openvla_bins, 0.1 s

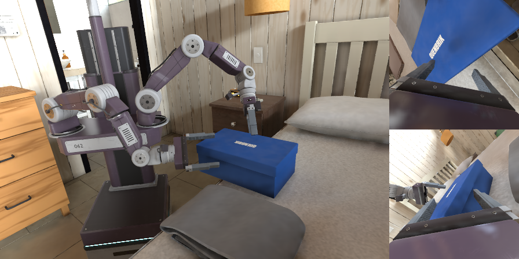R 69 74 866, 100 -9 3, 9 83 -55, 110. L 235 22 950, 8 97 -23, 19 21 96, 110. Camera 1025, -8 -93 -37

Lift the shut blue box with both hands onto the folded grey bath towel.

129 129 129 128 128 128 255 128 129 128 128 128 128 254
